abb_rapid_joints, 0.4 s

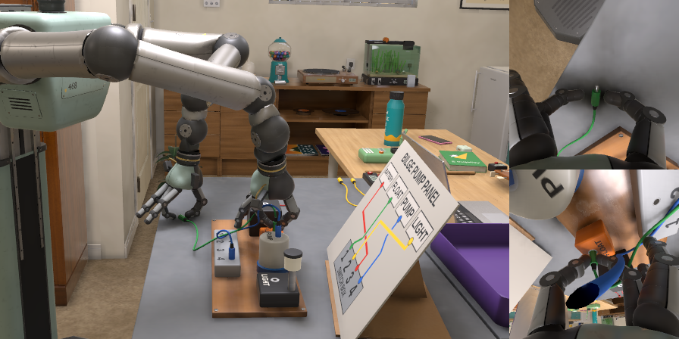R joints 99 22 -118 66 -55 31 -35, 661 -113 74, -2 35 -94, -100 5 4, 5, tips 0 -13 143, 23 78 145, 0 10 145, -23 78 145. L joints 91 16 -109 111 -67 0 56, 384 9 3, -11 -8 -99, 61 79 -13, 26, tips 0 23 129, 23 -103 129, 0 -21 131, -23 -102 129. Torso joints 696. Base. Camera 953 -1317 551, -26 92 -28, 96 28 3
T_ROB_R: MoveAbsJ [98.6,21.9,-117.5,65.8,-54.7,31.2,-35.2], vmax, fine, tool0;
T_ROB_R: g_MoveTo 5.2;
T_ROB_R: Set_thumb [0.0,-13.4,143.4];
T_ROB_R: Set_index [23.0,77.8,144.6];
T_ROB_R: Set_middle [0.0,9.5,145.5];
T_ROB_R: Set_ring [-23.0,78.4,144.7];
T_ROB_L: MoveAbsJ [90.6,15.6,-109.4,111.0,-66.9,-0.5,56.3], vmax, fine, tool0;
T_ROB_L: g_MoveTo 26.0;
T_ROB_L: Set_thumb [0.0,22.8,128.6];
T_ROB_L: Set_index [23.0,-102.6,129.2];
T_ROB_L: Set_middle [0.0,-20.9,130.6];
T_ROB_L: Set_ring [-23.0,-102.2,129.1];
Set_torso [695.7];
Set_base [0.0,0.0,0.0];

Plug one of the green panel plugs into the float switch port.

T_ROB_R: MoveAbsJ [98.6,21.9,-117.5,65.9,-54.7,31.1,-35.2], vmax, fine, tool0;
T_ROB_R: g_MoveTo 0.0;
T_ROB_R: Set_thumb [0.0,10.6,130.4];
T_ROB_R: Set_index [23.0,80.8,143.6];
T_ROB_R: Set_middle [0.0,-27.5,120.5];
T_ROB_R: Set_ring [-23.0,80.4,143.7];
T_ROB_L: MoveAbsJ [90.5,15.6,-109.4,111.2,-66.8,-1.0,56.4], vmax, fine, tool0;
T_ROB_L: g_MoveTo 20.6;
T_ROB_L: Set_thumb [0.0,18.9,128.7];
T_ROB_L: Set_index [23.0,-102.6,129.3];
T_ROB_L: Set_middle [0.0,-16.9,130.6];
T_ROB_L: Set_ring [-23.0,-102.3,129.1];
Set_base [0.1,0.0,0.0];
